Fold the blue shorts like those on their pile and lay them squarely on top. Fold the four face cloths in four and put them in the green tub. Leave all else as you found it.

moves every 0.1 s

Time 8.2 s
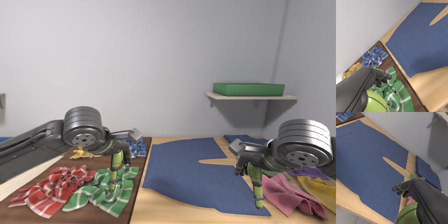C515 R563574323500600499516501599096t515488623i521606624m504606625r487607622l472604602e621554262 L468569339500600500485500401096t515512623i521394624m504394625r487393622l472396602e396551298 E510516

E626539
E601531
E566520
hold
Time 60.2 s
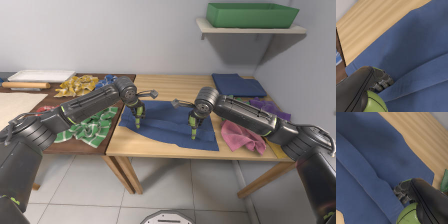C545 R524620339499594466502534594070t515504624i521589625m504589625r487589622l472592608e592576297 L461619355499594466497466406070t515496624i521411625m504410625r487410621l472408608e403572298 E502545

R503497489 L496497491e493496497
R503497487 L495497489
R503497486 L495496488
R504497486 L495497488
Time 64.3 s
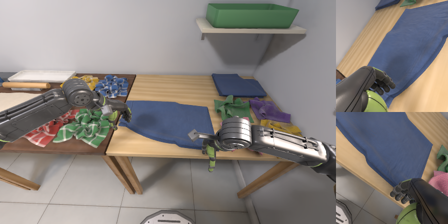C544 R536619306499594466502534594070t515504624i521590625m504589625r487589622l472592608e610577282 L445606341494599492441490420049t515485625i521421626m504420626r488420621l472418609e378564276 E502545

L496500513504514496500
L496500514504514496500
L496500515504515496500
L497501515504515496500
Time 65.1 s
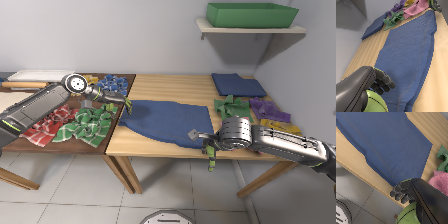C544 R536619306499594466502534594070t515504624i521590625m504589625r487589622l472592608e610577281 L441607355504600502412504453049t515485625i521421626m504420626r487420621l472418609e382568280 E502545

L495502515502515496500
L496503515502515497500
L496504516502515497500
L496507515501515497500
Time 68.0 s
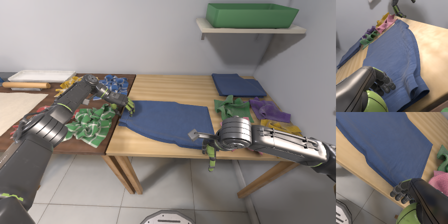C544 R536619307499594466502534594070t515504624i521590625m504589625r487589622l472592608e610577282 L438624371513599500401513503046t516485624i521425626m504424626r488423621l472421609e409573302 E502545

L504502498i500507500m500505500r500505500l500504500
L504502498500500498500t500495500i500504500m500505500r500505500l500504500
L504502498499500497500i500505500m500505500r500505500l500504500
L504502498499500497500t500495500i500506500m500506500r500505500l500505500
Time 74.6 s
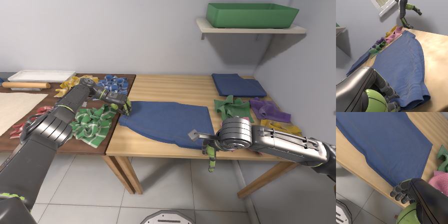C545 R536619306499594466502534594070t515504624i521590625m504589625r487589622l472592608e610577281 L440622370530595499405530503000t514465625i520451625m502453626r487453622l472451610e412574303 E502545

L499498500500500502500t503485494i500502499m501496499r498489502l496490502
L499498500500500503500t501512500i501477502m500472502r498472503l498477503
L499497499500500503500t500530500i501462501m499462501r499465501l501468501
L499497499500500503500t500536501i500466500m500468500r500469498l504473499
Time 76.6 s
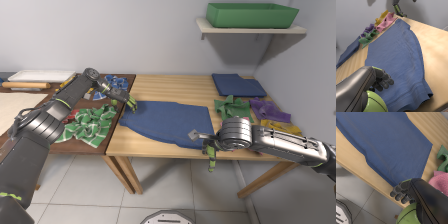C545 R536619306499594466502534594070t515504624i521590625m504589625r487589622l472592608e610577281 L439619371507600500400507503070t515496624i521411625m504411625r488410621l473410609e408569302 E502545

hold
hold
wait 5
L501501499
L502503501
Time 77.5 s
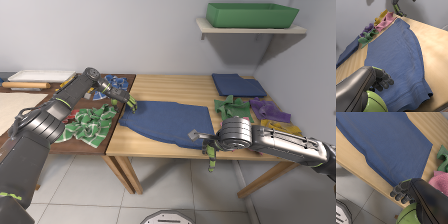C545 R536619306499594466502534594070t515504624i521590625m504589625r487589622l472592608e610577281 L439619372507600500400507503070t515496624i521411625m504411625r488410621l473410609e408569302 E502545

L503506503
L503508504
L503509504
L503509504500500501500
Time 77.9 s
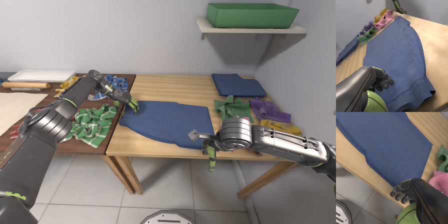C545 R536619306499594466502534594070t515504624i521590625m504589625r487589622l472592608e610577281 L440623374507600500400507503070t515496624i521411625m504411625r488410621l473410609e413570305 E502545

L502507503
L502504502
hold
hold
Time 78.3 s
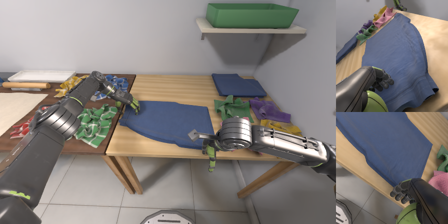C544 R536619306499594466502534594070t515504624i521590625m504589625r487589622l472592608e610577281 L441625375506600500400506503071t516497624i521411625m504411625r488410621l473410609e418569307 E502545

hold
L500502499500500501500
L500503499500500502500
Lt498499500
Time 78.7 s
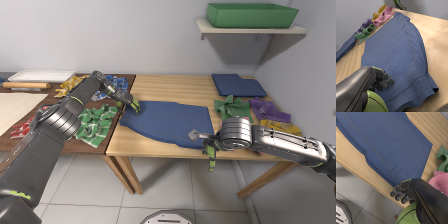C544 R536619307499594466502534594070t515504624i521590625m504589625r487589622l472592608e610577282 L441625375504600500400504503070t516496624i521411625m504411625r488410621l473410609e418569307 E502545

hold
Lt498498501m500499501
hold
Lt499494500i499506500m500505500r500505500l500504500
L501503499t499497500l500504500
L503503499500500501500i500506500r500505500l500503500
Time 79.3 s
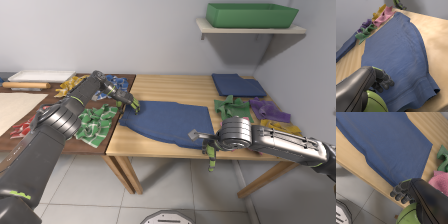C544 R536619307499594466502534594070t515504624i521590625m504589625r487589622l472592608e610577282 L441625375504600500400504503065t515494625i521415625m504414625r488414621l473416611e419569307 E502545

L503503498t500496500i500506500m500505500r500505500l499499499
L502502498i500506501m500505501r500505500l499497498
L502502498500499500500i500505501m500504501r500505500l499497498
L503503498t500496500i500505500m500505500r500505500l499492498
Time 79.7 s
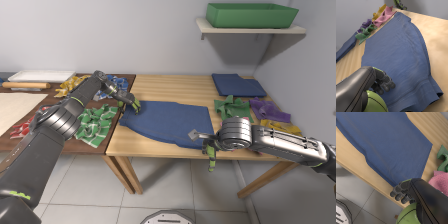C544 R536619306499594466502534594070t515504624i521590625m504589625r487589622l472592608e610577281 L443625375504600500400504503056t515491625i521421626m504420625r488420622l473417611e418569307 E502545

L502503498t500496500i500505500m500505500r500505500
L502503498500500500500t500496500i500506500m500505500r500505500
L502503499t500495500m500504501r500505500
L502503499t500495500i500506500m500504500r500505500
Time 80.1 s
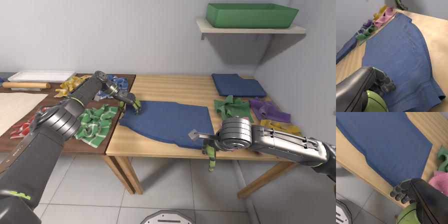C544 R536619307499594466502534594070t515504624i521590625m504589625r487589622l472592608e610577282 L444625375505600500400505503048t515488625i521426626m505425625r488426622l472410609e418570307 E502545

L502503498500500500500i500506500m499505500r500505500
L503503498t500495500i500506500m499505500r500505500
L502503498t500495500i500506500r500505500
L502503498500500499500i500507500m500505500r500505500
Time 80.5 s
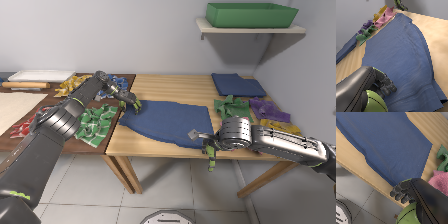C544 R536619307499594466502534594070t515504624i521590625m504589625r487589622l472592608e610577282 L446624375506600500400506503040t515486625i521431626m504430625r488432622l472410609e418570307 E502545

L502503498t500494499i500507499m500505500r500505500
L503504498i500508499m500505500r500505500
L503504498499500499500t500494500i500508499m500505500r500505500
L502503498t500495500m500505500r500505500
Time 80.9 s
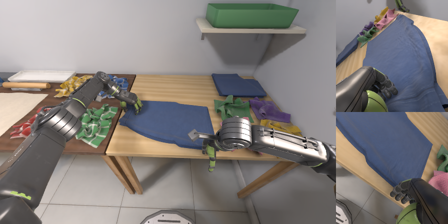C544 R536619307499594466502534594070t515504624i521590625m504589625r487589622l472592608e610577282 L447624375508600500400508503031t515483624i521438626m504436625r488438622l472410609e418570307 E502545

L502503498500500499500t500495500i500506500m500504500r500505500
L502504498500500498500t500494500i500506500m500505500r500505500
L502504498t500494500i500506500m500505500r500505500
L503504498t500498500i500507499m500505500r500505500
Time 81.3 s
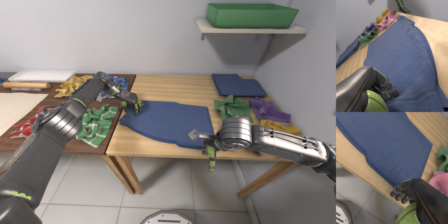C544 R536619307499594466502534594070t515504624i521590625m504589625r487589622l472592608e610577282 L448624375509600500400509503025t515482625i521444626m504441625r488444622l472410609e419571307 E502545

L503504498500500499500i500508499m500505500r500505500
L503504498i500507499m500505500r500505500
Li500506499m500505500r500505500
Li500506499m500506500r500505500
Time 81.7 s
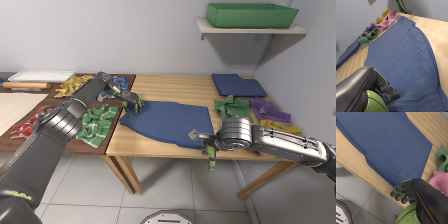C544 R536619307499594466502534594070t515504624i521590625m504589625r487589622l472592608e610577282 L449624375510599500401510503022t515485625i522450626m504446626r488450622l472410609e419571307 E502545

Lm500506500
Lm500506500
Lt501489499i499502500m500502499
L498505498t502477496i498508497m501505497l500501500
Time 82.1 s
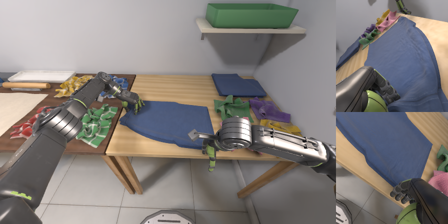C544 R536619307499594466502534594070t515504624i521590625m504589625r487589622l472592608e610577282 L450624375511599500401511503016t515482625i521452625m504449626r488453622l472410609e419571307 E502545

Lt503467491i498514494m501508495
Lt502468489i498515492m501510495l500501500
Lt502472491m501510496l500502501
Ll500503501
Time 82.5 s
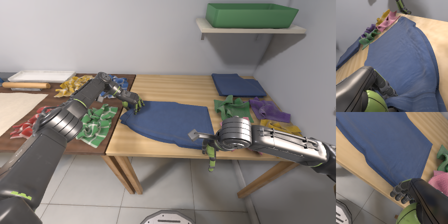C544 R536619307499594466502534594070t515504624i521590625m504589625r487589622l472592608e610577282 L450624375511599501401511503004t516472623i521453624m505452625r488453622l472411609e419571307 E502545

Lt502473491l500502501
Lm499510495l501500500
Ll500499500
Ll500499500
Ll500499500
L497503497t502473490
L497501497
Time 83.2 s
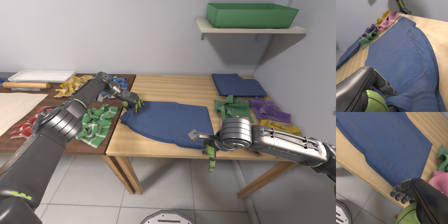C544 R536619306499594466502534594070t515504624i521590625m504589625r487589622l472592608e610577281 L449624375511599500401511503003t516471624i521453625m506452625r488453622l472412609e419571307 E502545

hold
hold
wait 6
L498498498499499499500
L498495497499499498500
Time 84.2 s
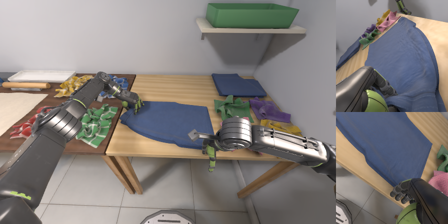C545 R536619306499594466502534594070t515504624i521590625m504589625r487589622l472592608e610577281 L449624375511599500401511503003t516470624i521452625m506452625r488453622l472411609e418571306 E502545

L499489497500500497500
L500485497500500496500
L501482497500500495500
L501483497500500495500
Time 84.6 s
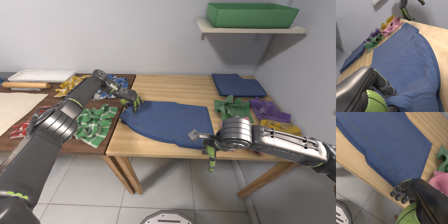C545 R536619306499594466502534594070t515504624i521590625m504589625r487589622l472592608e610577281 L450618374517599500401517503003t516470624i521452625m506453625r488453622l472411609e415571305 E502545

L502483497500500495500
L502483497499500495500
L503484498499500495500e498493500
L504484498500500496500
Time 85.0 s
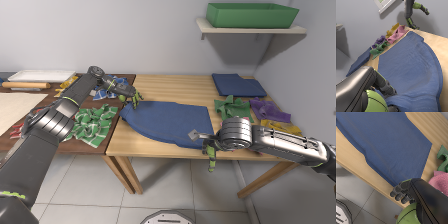C545 R536619306499594466502534594070t515504624i521590625m504589625r487589622l472592608e610577281 L451612374524597499403524503003t516470623i521452625m506453625r488453622l472411609e414569305 E502545

L504484497500500496500
L505483497500500495500
L506484497500500495500
L507485497500500496500
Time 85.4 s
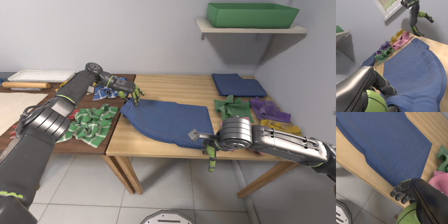C545 R536619306499594466502534594070t515504624i521590625m504589625r487589622l472592608e610577281 L453605373531595499405531503003t516470623i521452625m506453625r488453622l472411609e412568304 E502545

L507485496500500496500
L507485497500500496500
L506487497500500496500
L505490497500500497500
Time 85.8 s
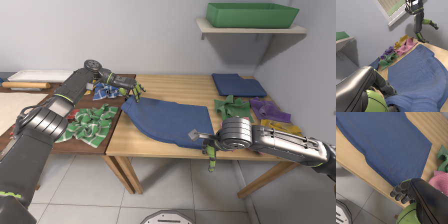C545 R536619306499594466502534594070t515504624i521590625m504589625r487589622l472592608e610577281 L457599372536593499407536503003t516470623i521452625m506453625r488453622l472411609e411568304 E502545

L503495498
hold
hold
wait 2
L500497499
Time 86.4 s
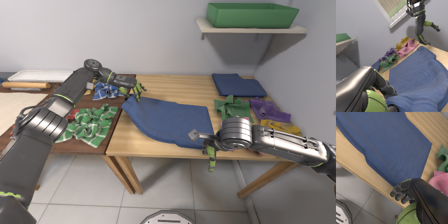C545 R536619306499594466502534594070t515504624i521590625m504589625r487589622l472592608e610577281 L457598372537593499407537503003t516470623i521452625m506453625r488453622l472411609e410568304 E502545

L503493498
L506488498
L510481498500500499500
L513476497
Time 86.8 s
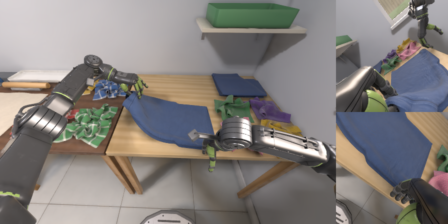C545 R536619306499594466502534594070t515504624i521590625m504589625r487589622l472592608e610577281 L461592372538592499408538503003t516470623i521452625m506453625r488453622l472411609e411567304 E502545

L514475497500500499500
L514475497500500499500
L514474497500500498500
L513474497
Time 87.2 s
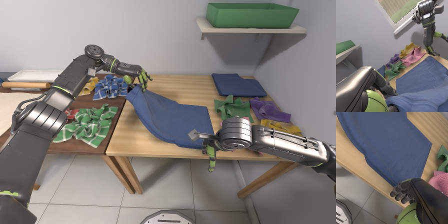C545 R536619306499594466502534594070t515504624i521590625m504589625r487589622l472592608e610577281 L467582371540592499408540502003t516470623i521452625m506453625r488453622l472411609e412564305 E502545

L513474497500500499500e504487504
L514474497500500499500
L514474497500500498500
L513474497
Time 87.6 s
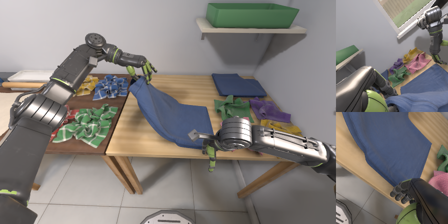C545 R536619306499594466502534594070t515504624i521590625m504589625r487589622l472592608e610577281 L473571371541591499409541503003t516470623i521452625m506453625r488453622l472411609e413559307 E502545

L513473497500500499500
L513474497500500499500
L514474497500500498500
L514475497500499498500
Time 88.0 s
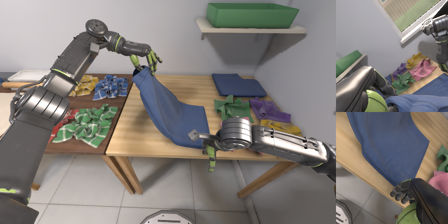C545 R536619306499594466502534594070t515504624i521590625m504589625r487589622l472592608e610577281 L479560370543590499410543502003t516470623i521452625m506453625r488453622l472411609e417555308 E502545

L515474497500499498500
L516474496500499498500
L515474496500499498500
Re500501500 L514474496e508485502
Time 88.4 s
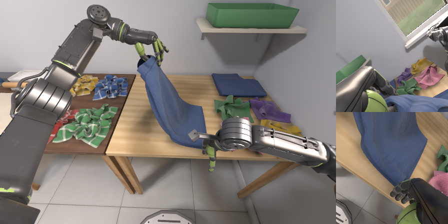C545 R536619306499594466502534594070t515504624i521590625m504589625r487589622l472592608e610577281 L486550369545589499411545501003t516470623i521452625m506453625r488453622l472411609e421550310 E502545

L512474497501499498500e507483502
L511473498
L508473498500498499500
L506471498500497500500
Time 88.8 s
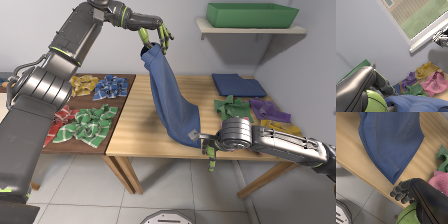C545 R536619306499594466502534594070t515504624i521590625m504589625r487589622l472592608e610577281 L491539369547588501412547499003t516470623i521452625m506453625r488453622l472411609e424543310 E502545

L505468498500496500500
L505465497500494500500
L504465497500492500500
L503469497501492500500
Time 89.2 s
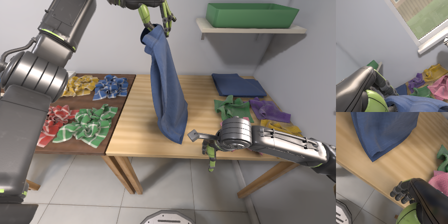C545 R536619306499594466502534594070t515504624i521590625m504589625r487589622l472592608e610577281 L493525369546589505412546491003t516470623i521452625m506453625r488453622l472411609e426535310 E502545

L501476498501491500500
L500484499500491499500
L499491499500491499500
L497495499500490500500e486501496
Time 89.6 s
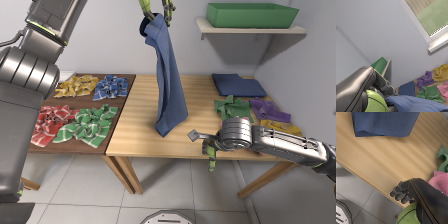C545 R536619306499594466502534594070t515504624i521590625m504589625r487589622l472592608e610577281 L493519369545588511414547479003t516470623i521452625m506453625r488453622l472411609e424532308 E502545

L495496499500489500500e483498495
L494496500500489500500
L494496500501489500500
L494497501501489500500
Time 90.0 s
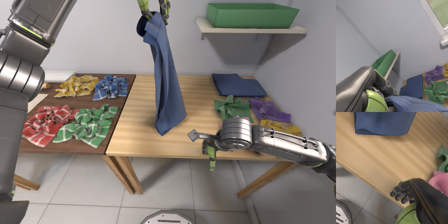C545 R536619306499594466502534594070t515504624i521590625m504589625r487589622l472592608e610577281 L491518370542588519419547465003t515470623i521452625m506452626r488453622l472411609e417531306 E502545

L493497502500489499500
L492497502500488499500
L492497502500488500500
L492497502500488500500
